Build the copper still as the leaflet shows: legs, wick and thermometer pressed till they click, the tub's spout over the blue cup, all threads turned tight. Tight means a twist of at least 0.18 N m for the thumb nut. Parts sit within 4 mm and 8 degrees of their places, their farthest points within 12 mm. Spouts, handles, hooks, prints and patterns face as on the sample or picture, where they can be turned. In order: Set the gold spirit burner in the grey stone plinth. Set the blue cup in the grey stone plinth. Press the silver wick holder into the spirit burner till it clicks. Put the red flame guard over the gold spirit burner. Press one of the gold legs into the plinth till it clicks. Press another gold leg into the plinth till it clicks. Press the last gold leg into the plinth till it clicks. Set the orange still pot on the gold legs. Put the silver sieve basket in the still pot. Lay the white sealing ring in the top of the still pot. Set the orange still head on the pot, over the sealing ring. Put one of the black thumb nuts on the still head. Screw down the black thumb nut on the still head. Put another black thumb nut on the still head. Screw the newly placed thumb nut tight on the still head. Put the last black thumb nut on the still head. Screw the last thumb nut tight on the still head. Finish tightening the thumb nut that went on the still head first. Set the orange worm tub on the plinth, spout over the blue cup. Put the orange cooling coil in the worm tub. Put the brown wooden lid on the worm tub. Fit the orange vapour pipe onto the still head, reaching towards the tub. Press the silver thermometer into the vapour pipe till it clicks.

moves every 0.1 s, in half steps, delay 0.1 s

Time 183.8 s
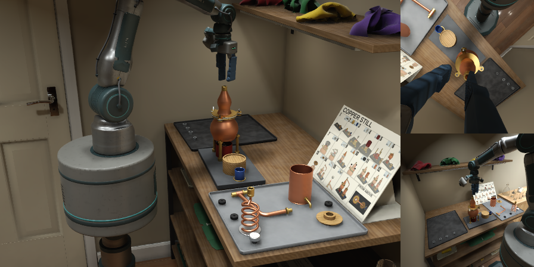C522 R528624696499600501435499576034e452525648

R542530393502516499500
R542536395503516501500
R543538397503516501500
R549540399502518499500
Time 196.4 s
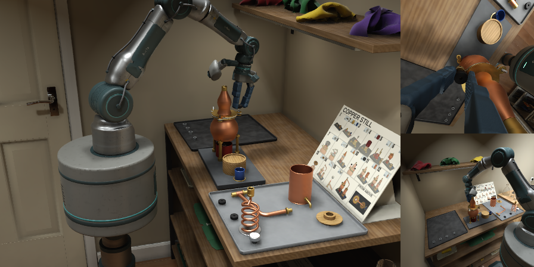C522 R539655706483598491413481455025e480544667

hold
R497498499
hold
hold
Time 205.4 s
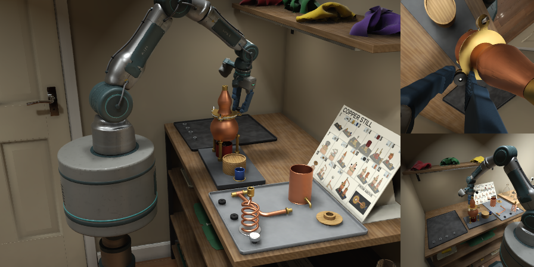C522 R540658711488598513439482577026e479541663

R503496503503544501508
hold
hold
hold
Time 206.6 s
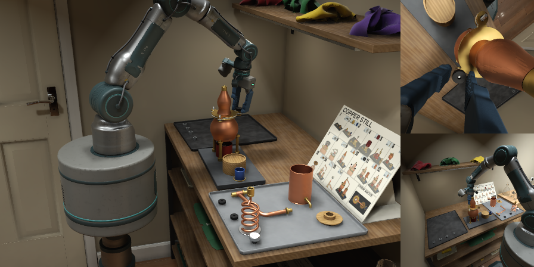C522 R539658710484598508414482548034e480543665

R495498480500388500500
R500498480498388501500
R503498481499388498500
R506498484499388498500
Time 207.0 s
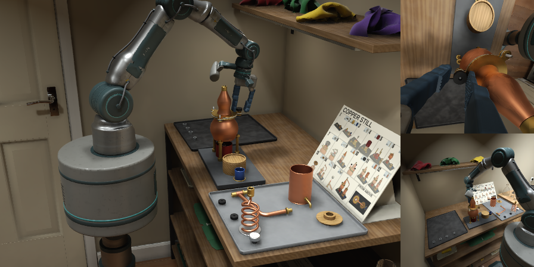C522 R539658707482598494406481472034e481544667

R510498484499388498500
R514498487497388499500
R515498489499388498500
R515496493499390498500
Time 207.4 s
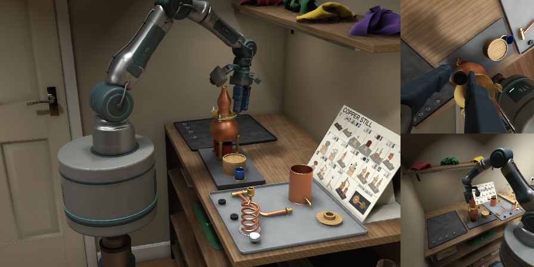C522 R541658704492598483455481412034e479544669

R514496496499404498500
R511498500499424498500
R506498499499458498500
R499496498500486500500
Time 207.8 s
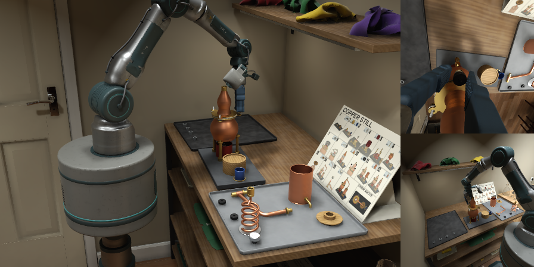C522 R544658704503598482512482402034e477542669

R497496497500498500500
hold
R498498496500500500483
R496498500
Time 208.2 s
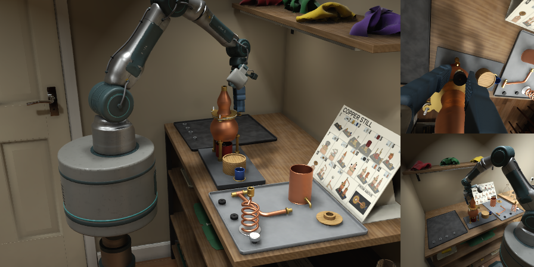C522 R544658704504598482518481403034e476542669

R492498501
hold
R493496499500506500500
R490498498500528500500
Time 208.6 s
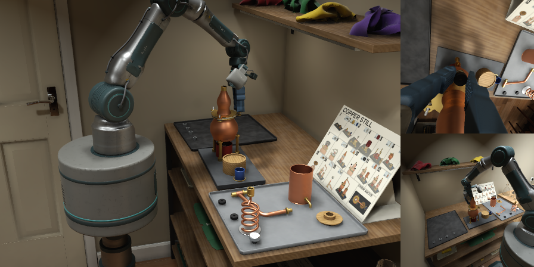C522 R544658704504598482518481403025e476542669

R488498497500556500490
R485498500501584502500
R484498503501604502500
R483498506501612502500
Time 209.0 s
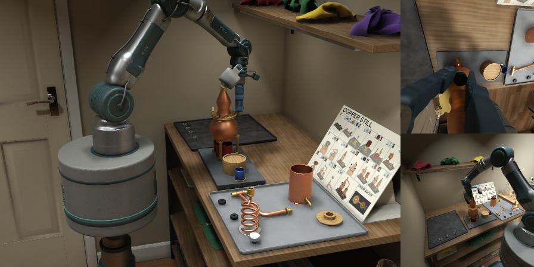C522 R542658704498598482483481403024e478543670

R484498507501614502500
R485498511503614501500
R489498514503614501500
R491498515503614501500
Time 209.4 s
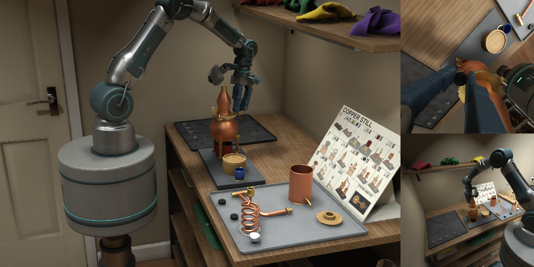C522 R539658706485598490413482453024e481544668

R496498515503612501500
R498496514503612501500
R500496515503612501500
R504496514503612501500
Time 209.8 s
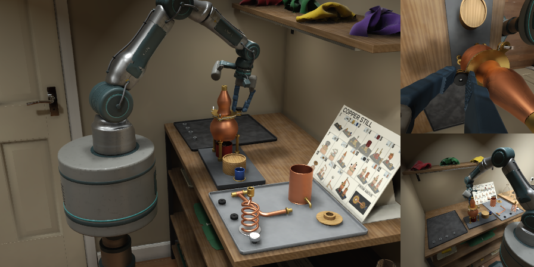C522 R539658709482598502404482521024e481543666

R508494512503610501500
R508494507503596503500
R509494505503576501510
R505496502503544501500
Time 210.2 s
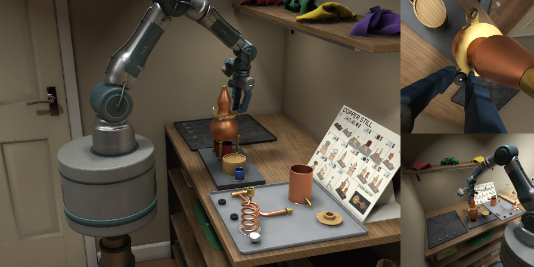C522 R540658711490598515451482585024e478540662

hold
hold
hold
R496496500
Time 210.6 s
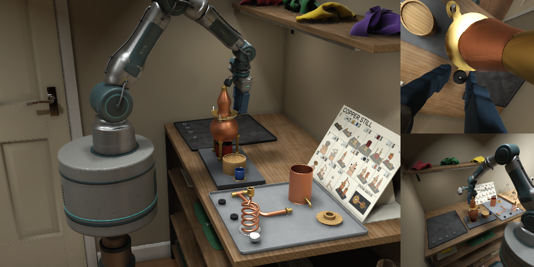C522 R541658712492598517462481591034e478540662

R495496502500494500500
R493498499500472500500
R491498495499444498500
R489498490499416498500
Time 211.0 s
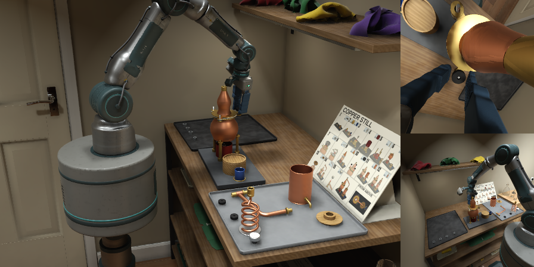C522 R540658712490598516450481585034e478540663

R487498486500398500500
R488498483500390500500
R492498482500388500500
R494498481497388499500
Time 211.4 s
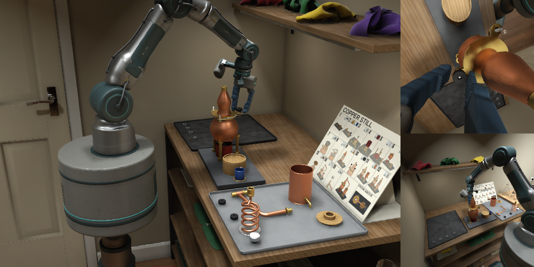C522 R538658709482598504404482521034e480543665

R498498481497388499500
R503498481500388500500
R507498481500388500500
R509498485499388498500
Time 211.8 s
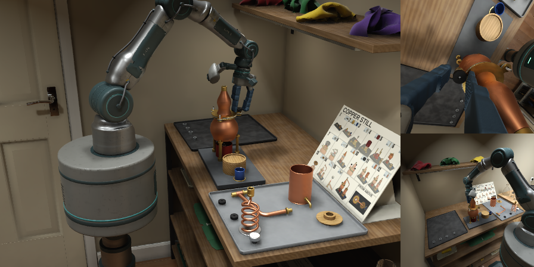C522 R539658705485598490419482445034e480544668

R509496487499388498500
R513496490499388498500
R514496492499390498500
R513498494499404498500
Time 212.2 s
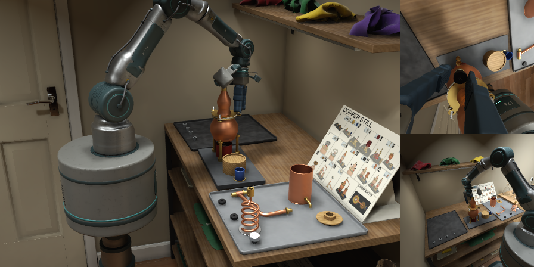C522 R542658704497598482483482403034e478543669

R510498498499426498483
R504498500499458498500
R499496503499484498500
hold
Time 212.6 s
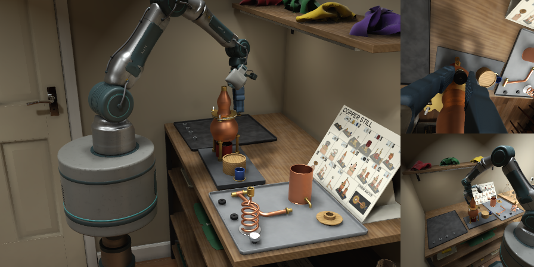C522 R543658704504598482518481403026e476542669

R498496501500506500500
R494496501500528500500
R491496500500556500500
R487496501503586501500
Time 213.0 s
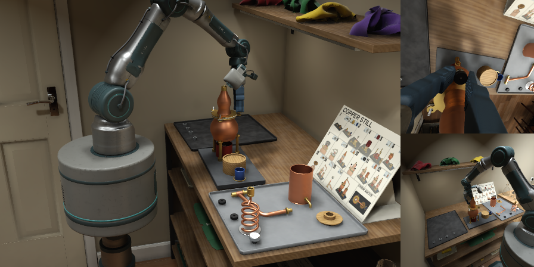C522 R543658704501598481500481402026e477543670

R486496502503604501500
R485496505501612502500
R485496507501614502500
R489496509501614502500
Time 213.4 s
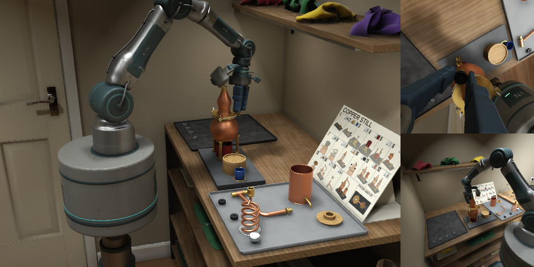C522 R540658705488598486431482430026e480544669

R490496511501612502500
R494496511501612502500
R496496511503612501500
R499496512503612501500
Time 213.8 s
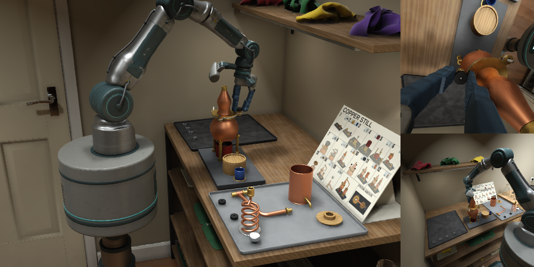C522 R539658708482598499402482501026e481544666

R501494513503612501500
R505494511502612504500
R507494510503610503500
R508494507503596501500
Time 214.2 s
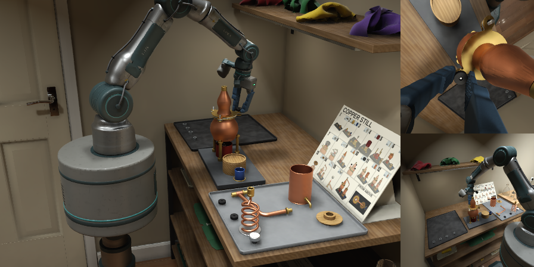C522 R540658711487598512432482571026e479541663

R506494504502576499510
R503494501502542499508
R500494500502516499500
hold
